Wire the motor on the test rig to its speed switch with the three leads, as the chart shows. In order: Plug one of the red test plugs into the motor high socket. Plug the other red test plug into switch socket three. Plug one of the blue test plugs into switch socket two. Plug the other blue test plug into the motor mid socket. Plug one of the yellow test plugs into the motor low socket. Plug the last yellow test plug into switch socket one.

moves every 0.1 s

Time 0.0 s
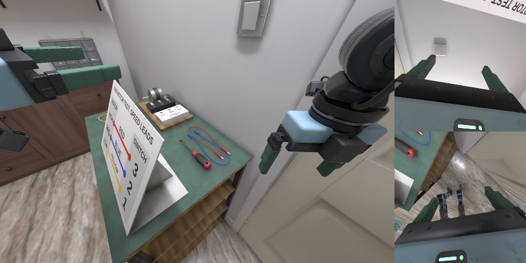C540 R550558290500600499600500496110e609480245 L458511316557507582419488558110e359515232 E502540

hold
R500498500 L500498500
R500493500e502496500 L500492499e502485494
R500486500e502489500 L500485499e504472490
R500480499501500500500e501483499 L501479499501500500500e505465489
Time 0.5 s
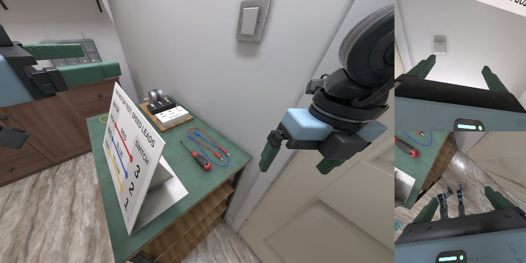C540 R550558291500600499600500496110e609482246 L458510316557507582419488558110e360512231 E502540

R500475499e501481497 L500476499e506462489
R500472500e501480497 L500473499e507460487
R500475500e499479497 L500474499e506464490
R500478500e499479498 L500477500e505469493
R500479500e499480498 L500479500500500500500e504471494
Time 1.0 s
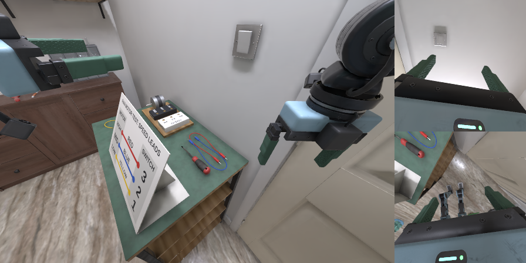C540 R550556294500600500600500496110e609483248 L458508320557507582419488558110e364505229 E502540

R500478500e499479497 L500478500501500500500e504471494
R500480500501500500500e498479497 L500480499e503473495
R500481500e498479497 L500480499e503473496
R500480500e498478498 L499480500e503472496
R500478500e497477497 L499478500e503471496
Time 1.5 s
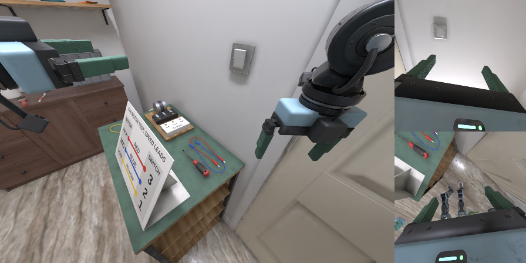C540 R551557299500600501600500496110e609485252 L458509324557506582419487558110e366502231 E502540

R500479500e497477497 L500479500e503471496
R500480499e497477497 L500480500e504470496
R500481500e496477497 L500481500e504470497
R500486501499500500500e495478499 L500486501e503473500
R500493501e495484502 L500494503499500500500e503479503
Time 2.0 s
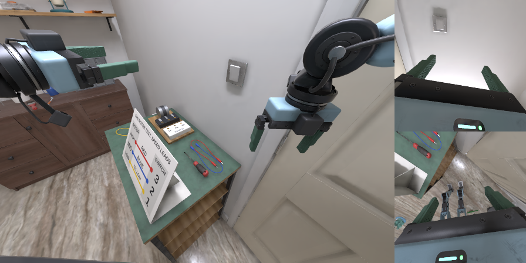C540 R551562308500600500600500496110e607486259 L458514333558506582419487558110e368501239 E502540

R500500502499500500500 L500502504498500500500e503488503
R500503501 Le503496502
L500500501
hold
hold
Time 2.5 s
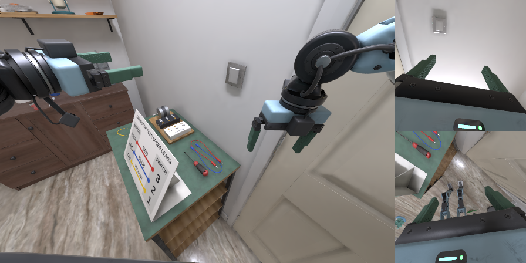C540 R551564310500600499600500496110e606486262 L458516336558508581419488558110e369499241 E502540

hold
B499501498
B499503496
B498505492
B496507489
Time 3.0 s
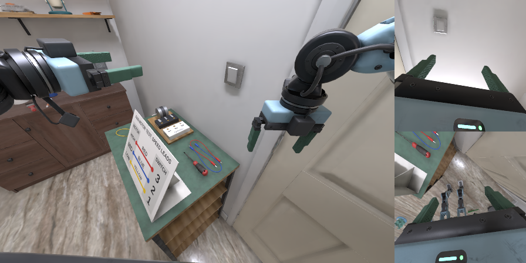C540 R551564310500600499600500496110e606486262 L458516336558508581419488558110e369499240 E502540

B495510486
B494512483
B494513480
B493515477
B492518474
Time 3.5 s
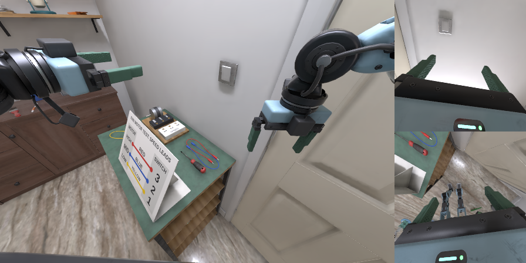C540 R551564310500600499600500496110e607486263 L458516336557508581419488558110e370499240 E502540

B490520470
B490521467
B489523465
B488525463
B488527461
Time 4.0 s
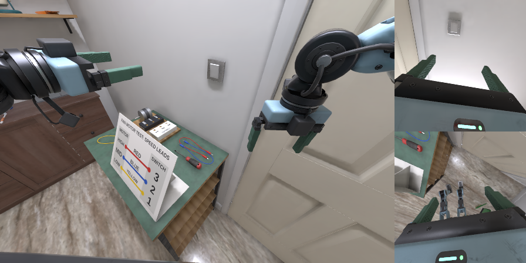C540 R551564310500600499600500496110e607486263 L458516336557508581419488558110e370499239 E502540

B487528458
B486530455
B486532453
B486533452
B485534449
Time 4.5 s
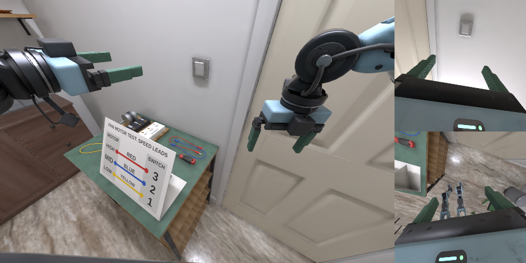C540 R551564310500600499600500496110e607486264 L458516336557508581419488558110e370499239 E502540

B484535447
B483536446
B483537445
B483539443
B483540441
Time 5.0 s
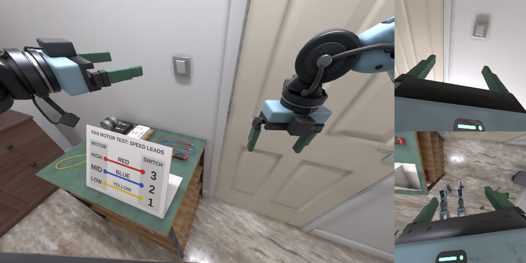C540 R551564310500600500600500496110e607486265 L458516336557508581419488558110e371499239 E502540

B482541440
B482541440
B482541439
B482541438
B482541438
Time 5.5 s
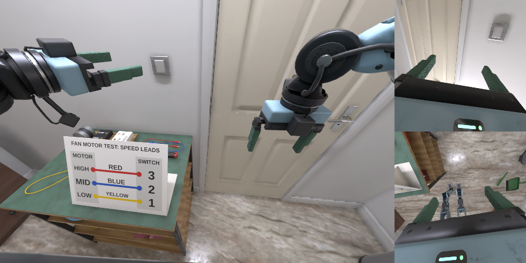C540 R551564310500600500600500496110e607486265 L458516336557508581419488558110e371499239 E502540

B482542438
B482542438
B481542438
B481542438
B482541439
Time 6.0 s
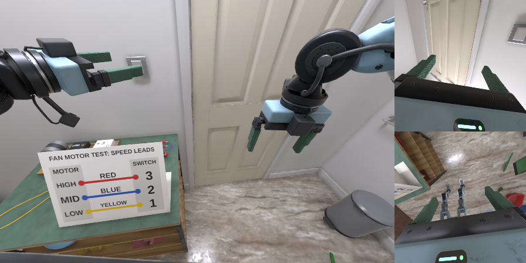C540 R551564310500600500600500496110e608486265 L458516336557508581419488558110e371499239 E502540

B482541440
B482540440
B483540441
B483539443
B483538444
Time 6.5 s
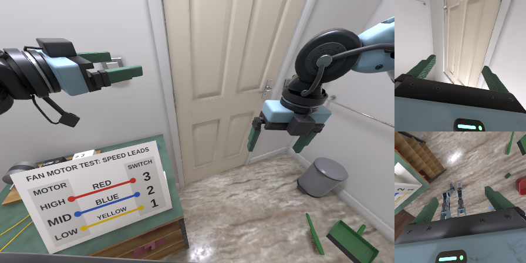C540 R551564310500600500600500496110e607486264 L458516336557508581419488558110e371499239 E502540

B484537445
B484536446
B484534448
B485533451
B486532453
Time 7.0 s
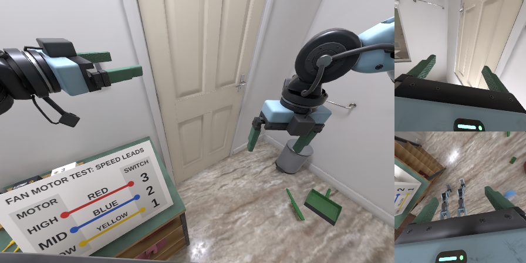C540 R551564310500600500600500496110e607486264 L458516336557508581419488558110e370499240 E502540

B486531454
B486529456
B487528458
B488526461
B489524464
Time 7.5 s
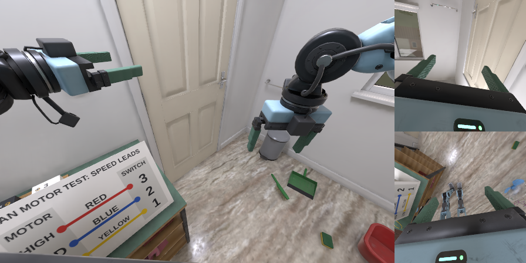C540 R551564310500600500600500496110e607486263 L458516336557508581419488558110e370499240 E502540

B490522467
B490521470
B491519472
B492517475
B493514478
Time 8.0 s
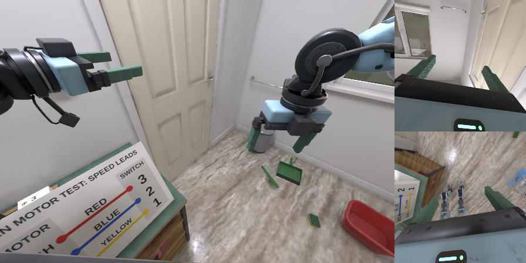C540 R551564310500600500600500496110e607486263 L458516336558508581419488558110e370499240 E502540

B494512481
B495510484
B496508487
B497506491
B498504494
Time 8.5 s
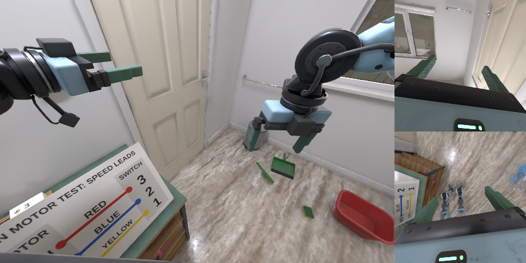C540 R551564310500600499600500496110e607486262 L458516336558508581419488558110e369499241 E502540

hold
hold
hold
E510500
E533501
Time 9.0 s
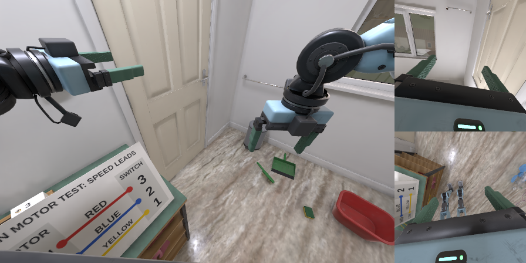C540 R553564309500600499600500494110e607486259 L460516336559508580421488560110e369499243 E504540

E565502
E597503
E625503
E642504
E649504
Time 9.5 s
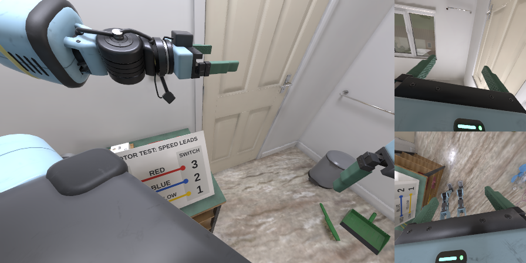C541 R587563267500600500580500440110e606486196 L526516341594508535466488593110e398499313 E537541

E644504
E627503
E600502
E566501
hold
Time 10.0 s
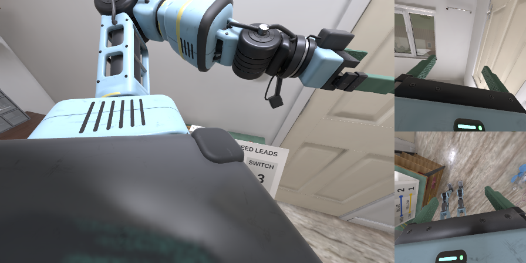C542 R594563214499600500534500406110e570485144 L583515309597508477523488596110e461499356 E570542

hold
hold
hold
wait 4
L500499502
L499498504
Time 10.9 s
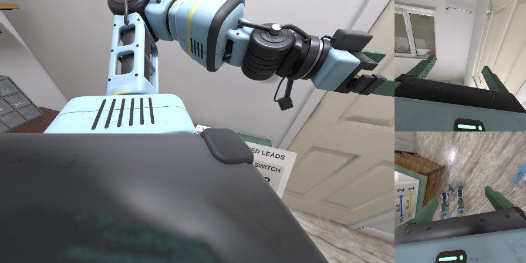C542 R593563211499600500531500405110e567485142 L585515307596508475526488596110e465499357 E572542

L499497507500499499500
L498497510
L498496513499499499500e491503501
L497495515499499498500e490504500
L497494517499499498500e489506501
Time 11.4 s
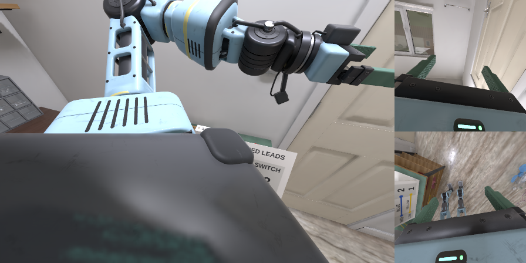C542 R593563211500600500531500405110e567485142 L584513313597505476524488596110e461500358 E572542

L496495520499499498500e487507502
L495494522499498498500e486508502
L494495524e485510502
L493497526498499499500e485511502
L492497526498499498500
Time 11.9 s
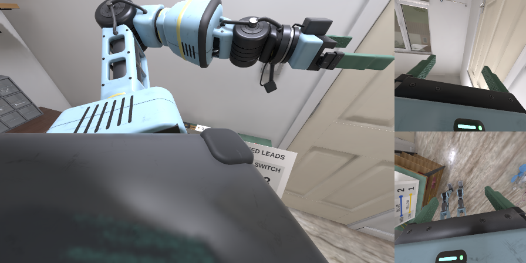C542 R593563211499600500531500405110e567485142 L581511325598502478522490597110e453506359 E572542

L492499527498498499500
L492502528
L491504528498499500500
L491507527497500500500
L491510526498500501500
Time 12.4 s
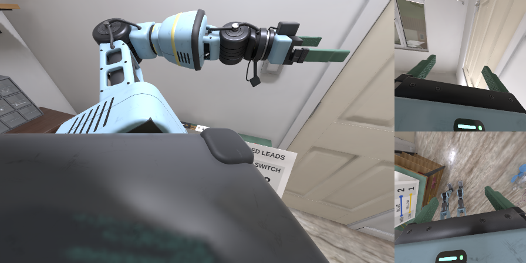C542 R593563211499600500531500405110e567486142 L576512341598500480520494598110e446515361 E572542

L492513525498500502500
L494517523497501503500e494523505
L495521521497502504500e497526506
L497524519498502505500e498523505
L498525515498503505500e501521505
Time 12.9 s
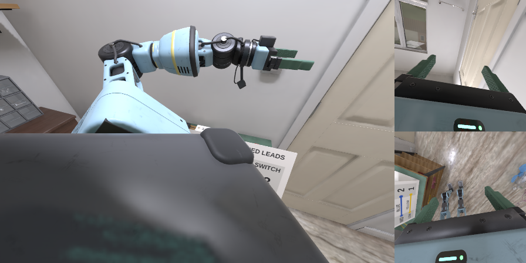C542 R593563211499600500531500405110e567485142 L572522353597505478522499598110e443527363 E572542

L500528512498503506500e502520505
L502530510498503508500e506521506
L504533507498504509500e509520506
L505532505500505509500e510517506
L505536503500505510500e512516506
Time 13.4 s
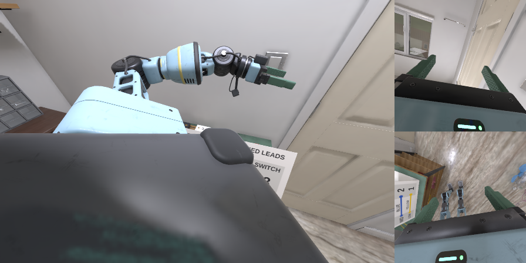C542 R593563211499600500531500405110e567486142 L573539358594519471529506596110e446538366 E572542

L505533501501504510500e513512506
L506536500501504512500e515510506
L506532500503504512500e515507505
L506533500503504512500
L505531500504504512500
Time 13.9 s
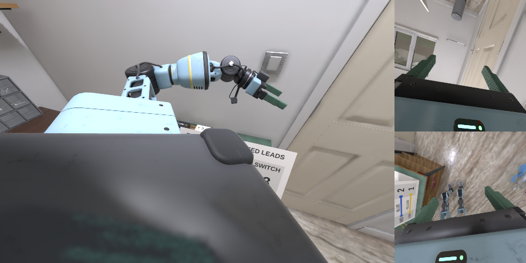C542 R593563211499600500531500405110e567485142 L576557358585538465534510593110e454543369 E572542

L504529502505503513500
L503528503505503513500e515502504
L502526504506502512500e514499503
L501522506506501512500e513497503
L499523507506501512500e513496503
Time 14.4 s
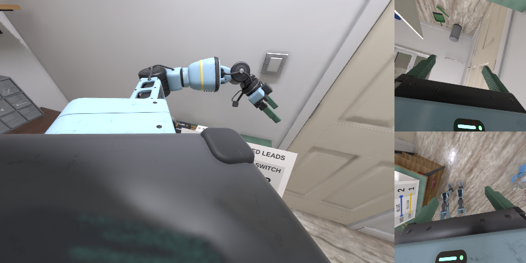C542 R594564211500600500531500405110e568486143 L579571360574558465536509593110e463545371 E572542

L498518509507500511500e511492502
L498514510507500510500e509490502
L497513510507499510500e509491501
L496512511506499509500e508494501
L496509511506499508500e506494500
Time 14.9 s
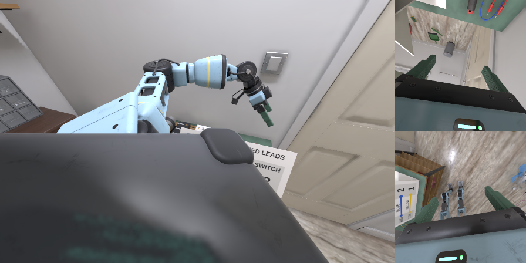C542 R593563211500600500531500405110e567485142 L576580366560576474534505594110e467540371 E572542

L496509510506499507500e507494501
L497506509505498506500e505494500
L497505509504498505500e504496500
L498501507503499504500e503495500
L497503505502499503500
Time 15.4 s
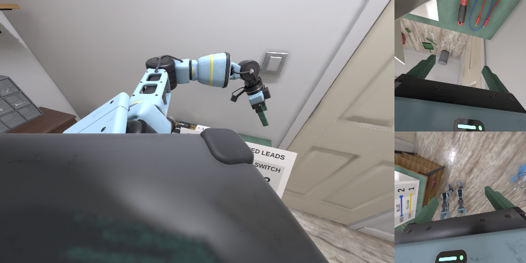C542 R593563211500600500531500405110e567485142 L575583371552584482532501595110e470537371 E572542

L498502503502499502500
L499500502501500501500
hold
hold
L502505502
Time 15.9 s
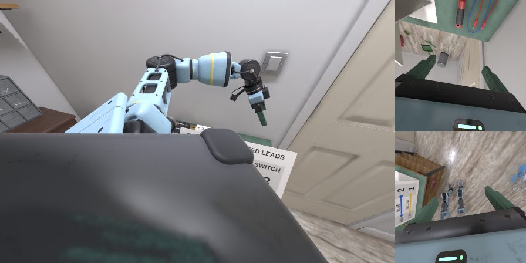C542 R593563211499600500531500405110e567485142 L574583371550585483531500595110e470537371 E572542

L504512505501500501460
L505522508501500502460
L507531510500500502460
L508541511500500502460
L509548511500500500471
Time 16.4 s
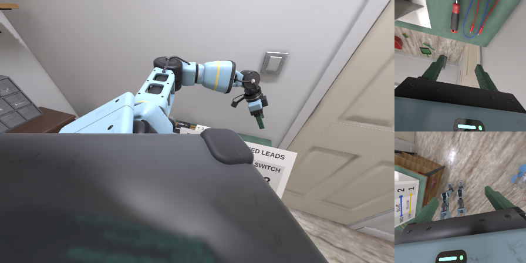C542 R593563211499600500531500405110e567485142 L577597376548586484531501595067e476538371 E572542

L509552509499500496500e515510500
L508553507498499493500
L508553505497499491500
L509551503497500489500
L509544502497500488500
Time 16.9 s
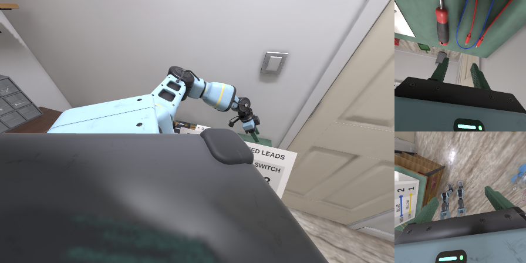C542 R593563211500600500531500405110e567485142 L582625379558579480532501595052e484548371 E572542

L508536501497499489500
L507525501498499492500
L505515500499499495500
L503507499
L500503500499500499500
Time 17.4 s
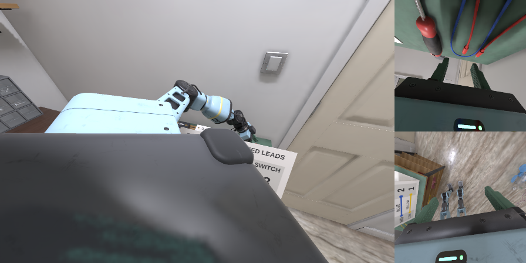C542 R593563211500600500531500405110e567485142 L585637379567571478531500595052e486558370 E572542

L500500500
hold
hold
hold
L501503501500500500480
L503508502
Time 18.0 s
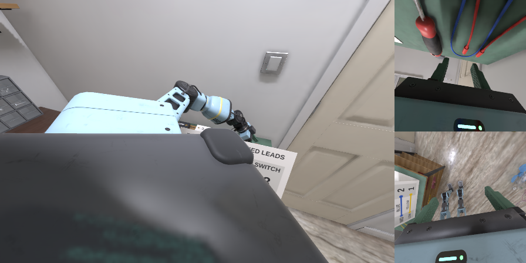C542 R593563211499600500531500405110e567485142 L585638379567571478531500595052e487559369 E572542

L505514502
L507518502501499500500
L507518502
L506516501
L503513500
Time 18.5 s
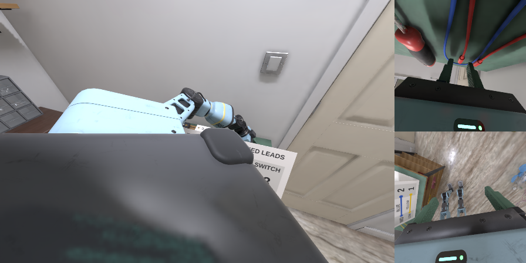C542 R593563211499600500531500405110e567485142 L588646380567571479531500595032e492565367 E572542

L502510500
L501506500
L501505500
L501506500500500501500
hold
